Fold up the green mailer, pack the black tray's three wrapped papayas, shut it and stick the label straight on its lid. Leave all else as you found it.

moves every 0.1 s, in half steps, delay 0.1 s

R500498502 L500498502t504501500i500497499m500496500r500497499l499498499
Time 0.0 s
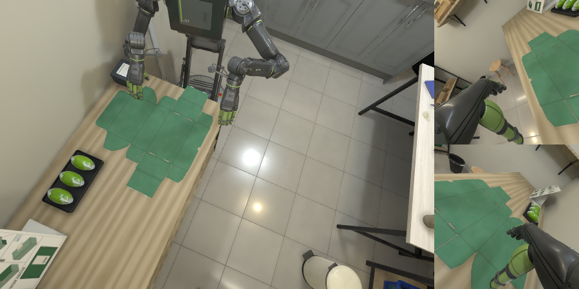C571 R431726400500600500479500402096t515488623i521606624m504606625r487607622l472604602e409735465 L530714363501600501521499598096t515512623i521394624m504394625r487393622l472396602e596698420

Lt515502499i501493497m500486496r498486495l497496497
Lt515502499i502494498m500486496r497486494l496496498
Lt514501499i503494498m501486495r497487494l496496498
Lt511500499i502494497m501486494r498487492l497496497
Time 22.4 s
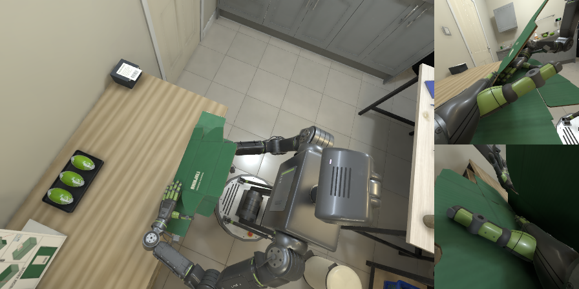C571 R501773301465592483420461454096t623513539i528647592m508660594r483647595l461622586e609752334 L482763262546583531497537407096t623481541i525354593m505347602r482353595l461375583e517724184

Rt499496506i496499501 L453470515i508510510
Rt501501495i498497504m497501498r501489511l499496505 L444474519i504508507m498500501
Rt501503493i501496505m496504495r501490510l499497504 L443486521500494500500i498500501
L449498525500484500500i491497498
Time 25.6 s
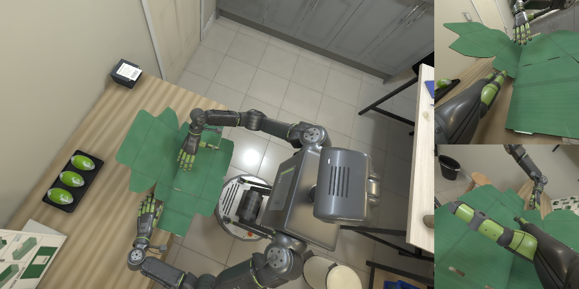C571 R497750323500600500467500405096t624516532i527643597m504653602r482644597l460624584e571725358 L455766247521593529516526405029t556396575i527357597m504346602r483359603l460377585e513718181

Lr499496494e509528523
Lt499500500l500501501e510528527
Le507526529
L502498500e507524529
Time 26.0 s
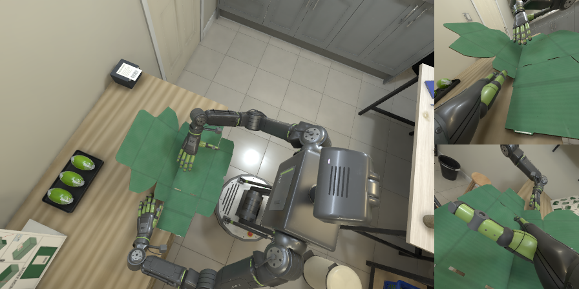C571 R497749323500600500468500405096t624516532i527643597m504653602r482644597l460625583e571725358 L455766247521593529516526405029t556396574i527357597m504346602r483359602l460376584e515722185

Le507524531
hold
L502498500e503506513
hold
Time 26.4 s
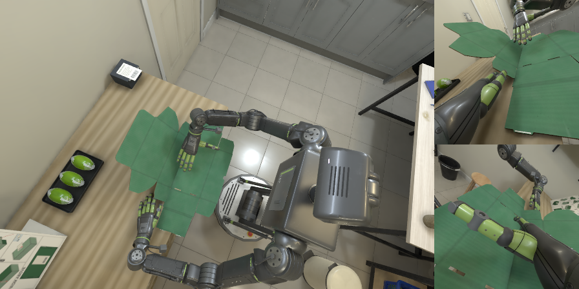C571 R497750324500600500467500405096t624516532i527643597m504653602r482644597l460625583e571725358 L455766247521593529516526405029t555396574i527357597m504346602r482358602l460377585e516727190

hold
hold
R504500499t496491520i497487513m500473518r504474520l506490511
R507504498t479478551i494466526m500456523r505464524l511483517
R507508498t452473570r504469518l510485514
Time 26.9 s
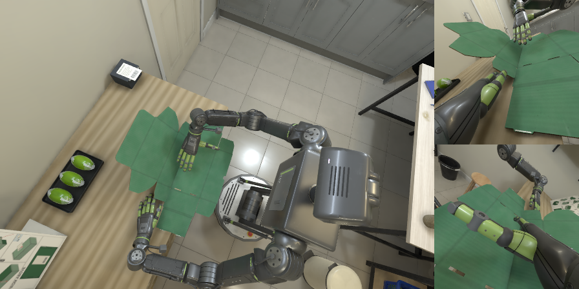C571 R497750323500600500468500405096t624514537i526641600m504647608r483639603l461622587e571725358 L455766247521593529516526405029t555396574i527357597m504346602r482358602l460377585e517727191

R506510499t423479565m500479506r502485506 Lr500497496
R504512501t416493541i499490504m500492501r500495502l502496503
R504516501i500495502r500498501
R504520501
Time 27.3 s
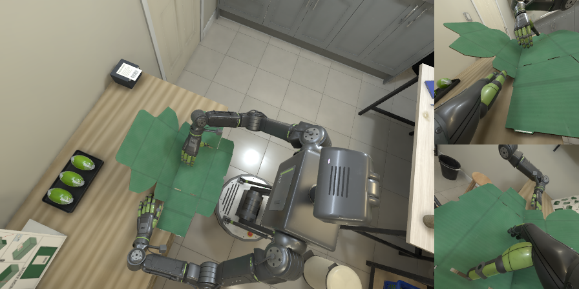C571 R497753323500600500468500405096t535485621i521607623m504607625r487608621l471606601e572727358 L455766247521593529516526405029t555396574i527357597m504346602r483358602l460377585e516727191

R502524500t489502500 L506496501
R502526500t494501500 L523496506500502502500
R504530501 L541494508500506500500
R506530501m499501501 L543480502500518500500
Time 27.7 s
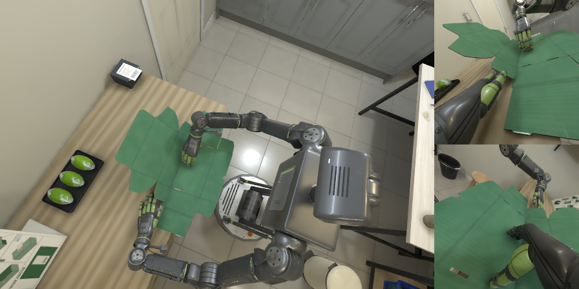C571 R497756323499600499468499405096t517488623i521606624m505605624r487607622l472605602e573728357 L456766248521594528515526405029t555396574i527357597m504346602r483358602l460377585e518728190

Rt498500500m498502502 L534466494500528500500
R503528503503498495500 L531464501500532500500
L536468513500526500500
Rt498501500m498504502 L547472526500504500500
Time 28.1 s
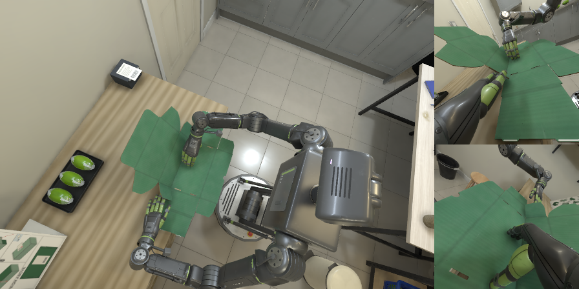C571 R497756322497600498468497405096t516487623i521606624m505604624r487607622l472605602e574728357 L465761247525594524498526403029t555396574i525358598m504346602r483358602l460377585e518727188

Rt497502500 L558478531498482500500i503499499
L559480537494470501500
Rm498505502 L550478547488470499500i501499499m502499498
Rt497502500m498505502 L542480557482470500500i499500500m503499498
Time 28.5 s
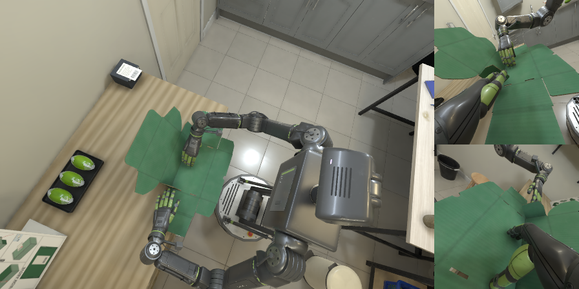C571 R497756323497600498468497405096t516487622i521606624m504605625r487607622l472605602e573728357 L477755254522595523509522403029t555396574i528357597m502347603r483358602l460377585e527732182

Rt497502500m498505502 L534486564478470499500
Rt497503500m498505501 L524498570480472497500
Rt497504501m498505501 L514508571484476496500m501500500
Rt497504501m498505501 L506522567488484497500
